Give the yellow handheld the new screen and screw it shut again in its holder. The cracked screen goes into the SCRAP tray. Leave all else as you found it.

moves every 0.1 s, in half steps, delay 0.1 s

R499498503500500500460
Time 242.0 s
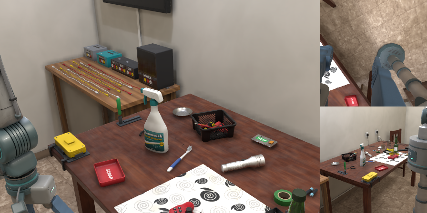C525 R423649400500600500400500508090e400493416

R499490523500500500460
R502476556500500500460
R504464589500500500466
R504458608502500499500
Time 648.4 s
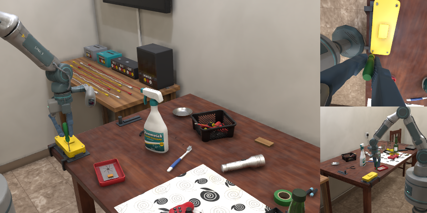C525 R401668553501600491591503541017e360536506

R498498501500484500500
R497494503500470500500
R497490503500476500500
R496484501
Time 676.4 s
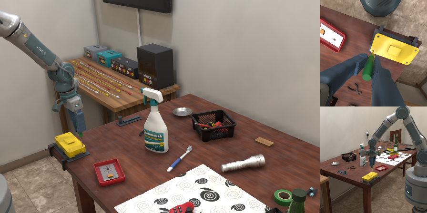C525 R409668563512599502446504584017e361537508

R507500496500628500500
R506500494499626498500
R506500492499626498500
R503500491499626498500
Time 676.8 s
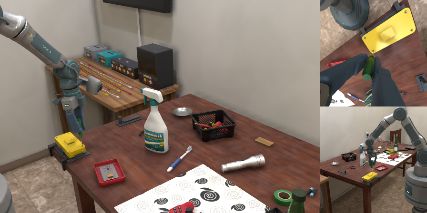C525 R411668563509599493520505598017e363540512

R503500489499628498500
R500500487499628498500
R496500489500628500500
R494500489498626501500
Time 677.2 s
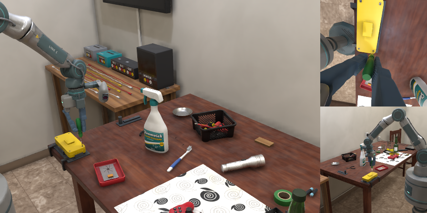C525 R412668561500599489593504536017e367541513

R492500490498626501500
R493496492498604501500
R494490496498548501500
R498484501498484501500
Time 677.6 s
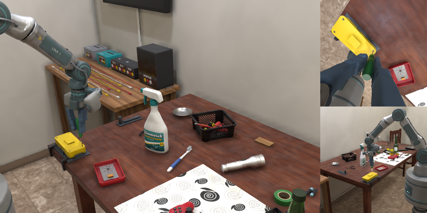C525 R411668560491599493589504454017e369541511

R501486504500426500500
R502490506500392500500
R500494506500378500500
R500494506500378500500
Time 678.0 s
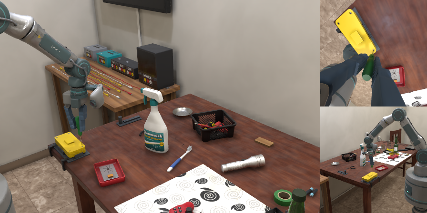C525 R411666560493599490598505480017e368541512

R497494505502378499500
R496492506502376499500
R494492506502376499500
R491494505502376499500
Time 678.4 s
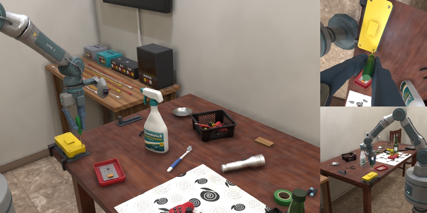C525 R411666562505599489571504570017e364540512

R492496502501376502500
R490496501500376500500
R490496501500376500500
R489496499503378501500
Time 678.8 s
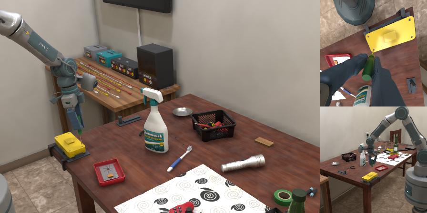C525 R410665563512599496492505600017e361537509

R490496495501380502500
R491498492500382500500
R491498492500384500500
R494498494500386500500
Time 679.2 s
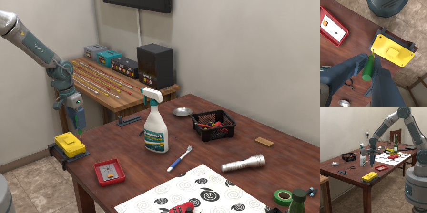C525 R408665563511599507420505560017e359535505

R495496491500386500500
R497496490500386500500
R497496490498384501500
R499498490498378501500
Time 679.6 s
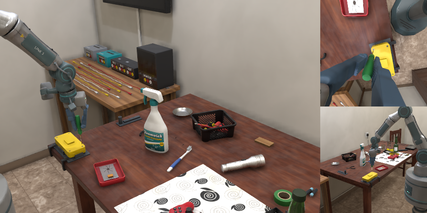C525 R408665561503599513401505484017e361534502

R501498491500376500500
R503498491500374500500
R504498492500376500500
R506498494499378498500
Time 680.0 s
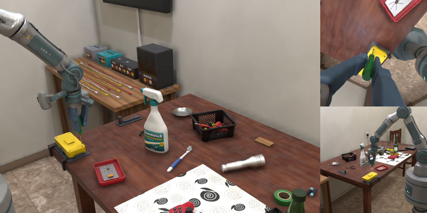C525 R408665560492599510447505415017e365536503

R504498494500414500500
hold
R497496497499492498500
R497498499
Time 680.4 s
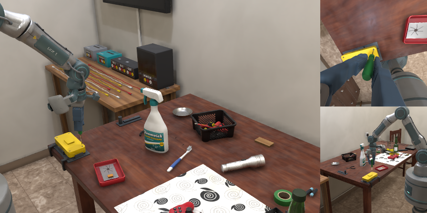C525 R409665559488599504505505400017e367538505

hold
hold
hold
hold
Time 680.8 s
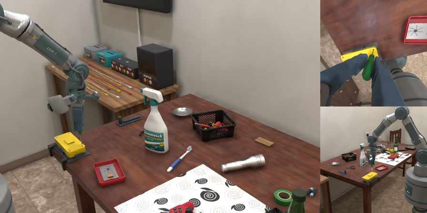C525 R409665559488599504505504400017e367538506

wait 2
R497504499
R497510499
R497512499
R499508498502498499500
R499504496
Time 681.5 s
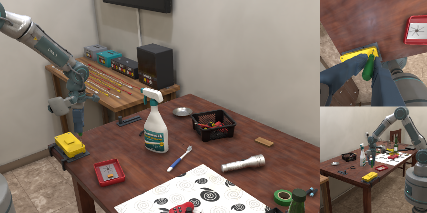C525 R409667559488599504505504400017e368539506

R497502497
R497500499
hold
hold
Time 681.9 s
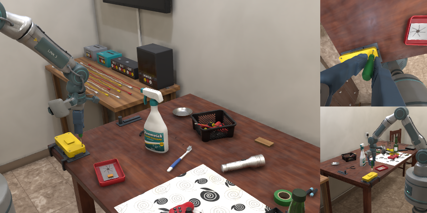C525 R409668559489599504506505400017e368539506

R494500502500548500500
R490500503500596500500
R490500503500622500500
R491500505501622502500
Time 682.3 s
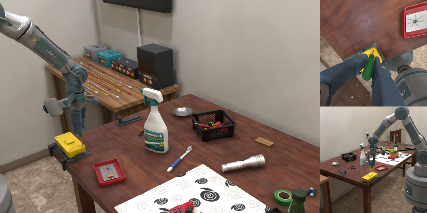C525 R409668559491599507475505403017e367538506

R494500506501622502500
R494500508501622502500
R496500508500620500500
R498500507500618500500
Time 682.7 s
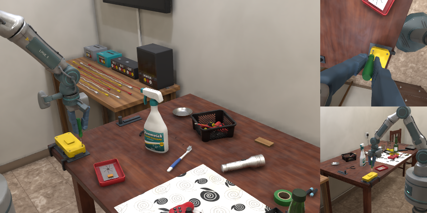C525 R408668561499599512410505456017e364536504

R500500506502614499500
R502500506503612501500
R504498505503612501500
R505500503500614500500
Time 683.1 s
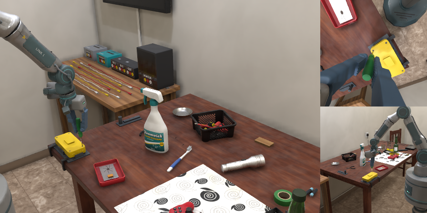C525 R408668562508599509406505535017e361536505

R507500502500618500500
R506500500500620500500
R508500498502622499500
R507500496501622497500
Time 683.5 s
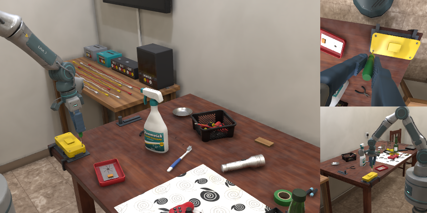C525 R410668563512599500461505592017e361537509

R506500494499622498500
R504500492499622498500
R503500491499622498500
R503500489499622498500
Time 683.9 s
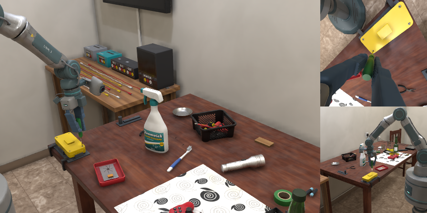C525 R411668563508599491545504589017e364540512

R501500489500622500500
R498500488498622501500
R497500490498592501500
R496500495498546501500
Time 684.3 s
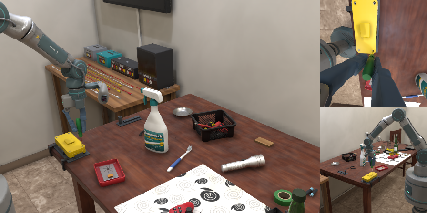C525 R412668561499599489597504525017e367542513

R497500497
R497500497500502500500
hold
hold
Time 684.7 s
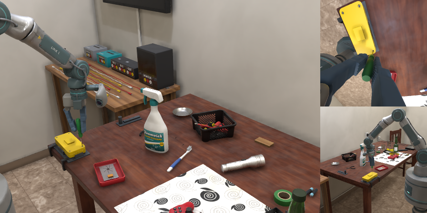C525 R412668561496599489600504505017e368542513

R496498501498484501500
R497494503498470501500
R497490503498474501500
R497484499
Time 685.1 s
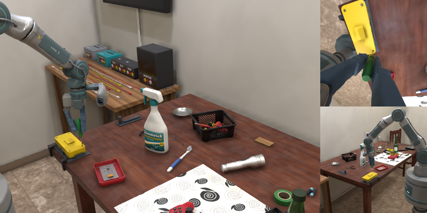C525 R412668561498599488599504515017e367542513

R497478499
R499474498
hold
R499490498
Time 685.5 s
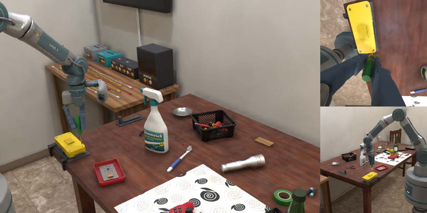C525 R412665561498599487598504519017e366541512

hold
hold
R504488513500480500500
R513480532500456500500
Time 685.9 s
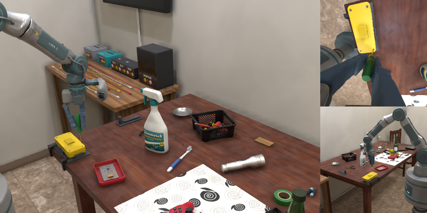C525 R412664561498599487598504519017e366541512

R521482550500436500500
R525490557502426499500
R528494560502420499500
R529492562502418499500
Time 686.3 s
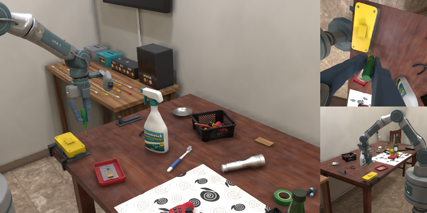C525 R417661572504599487578505562017e367543516

R527492563502418499500
R527492563502418499500
R527492563502418499500
R527492563502418499500
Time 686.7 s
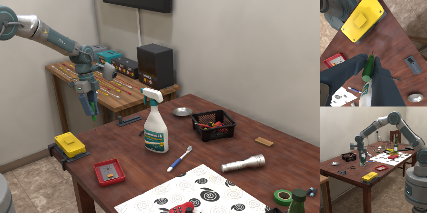C525 R423660585510599491532505595017e368548522

R526492565502418499500
R525492563502418499500
R525492563502418499500
R527492563503418501500
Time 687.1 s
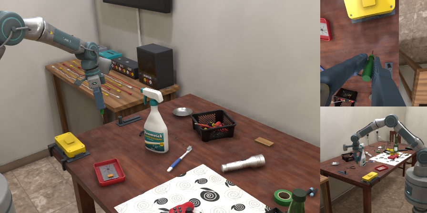C525 R428659598513599498475505597017e371554527

R525492563503418501500
R525492563502418499500
R525492563502416499500
R524492561502416499500
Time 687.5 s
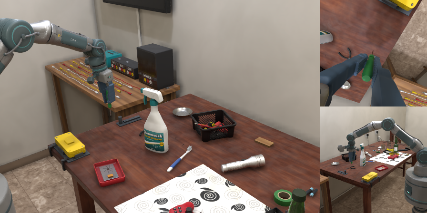C525 R434658611511599506426505567017e375561533

R524496561502418499500
R523500558502424499500
R516520541500444500500
R507534523500468500500
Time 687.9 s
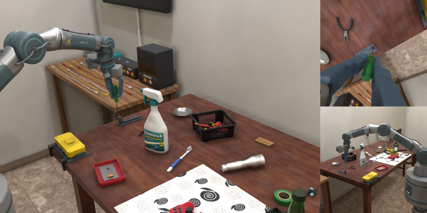C525 R439658624506599511402504518017e380573539

R502528508
R500508500502496499500
hold
R497496497
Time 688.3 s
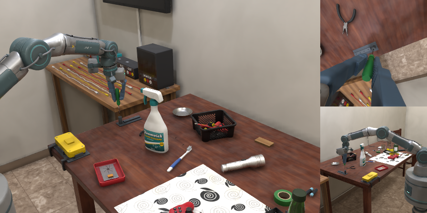C525 R440663625505599512400504508017e382579542

hold
hold
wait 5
R497504497
R499512496
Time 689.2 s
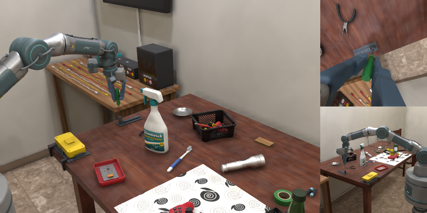C525 R440663625505599512400504509017e382579542

R499516496
R497516499
R497524499
R497534499
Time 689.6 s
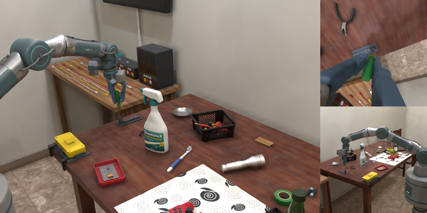C525 R440666625505599512400504509017e383580542

R497540497
R497536497
R497522497
hold
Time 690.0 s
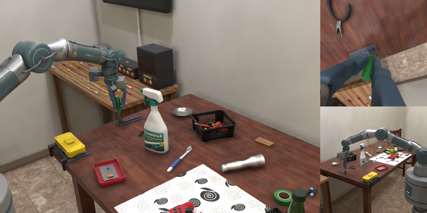C525 R440674625505599512400504509017e383583543

hold
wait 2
R497496499500500500517
hold
R496496499
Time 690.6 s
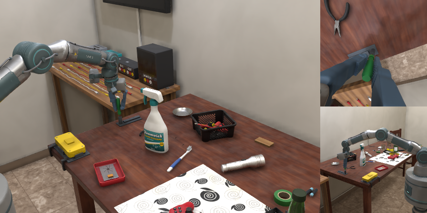C525 R440676625505599512400504509017e384583543

hold
hold
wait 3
R493476498
R491450497
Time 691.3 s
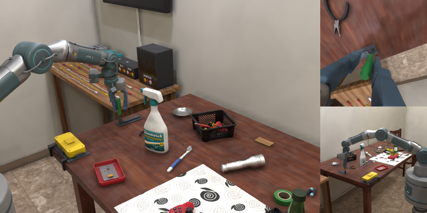C525 R440676626505599512400504509034e383583543

R491416497
R489398493500500500526
R481396475
R467404452
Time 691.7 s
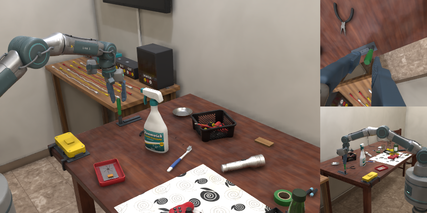C525 R438662625505599512400504509034e381577541

R459414433
R455422426
R459438433
R465450446
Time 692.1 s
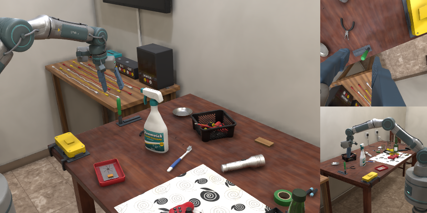C525 R431644614506599512400505509060e374558530

R482472470
R492488488
hold
hold
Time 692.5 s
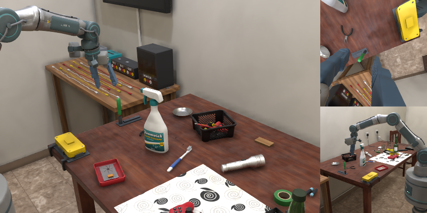C525 R427638607505599512400504509060e370550524

hold
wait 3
R499496496
hold
hold
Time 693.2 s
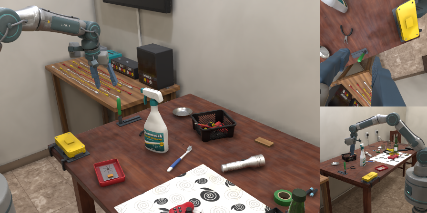C525 R427638607505599512400504509060e370550524

R497496499
hold
hold
hold
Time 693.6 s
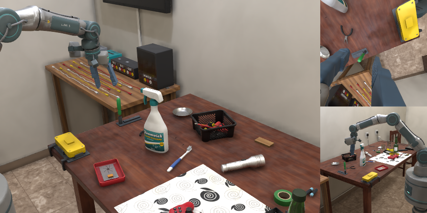C525 R427638607505599512400504509060e370550524

hold
hold
hold
hold
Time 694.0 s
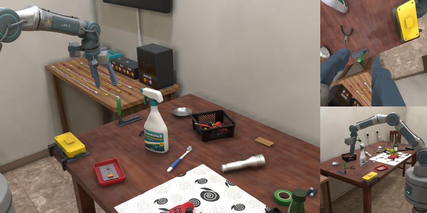C525 R427638607505599512400504509060e370550524

done
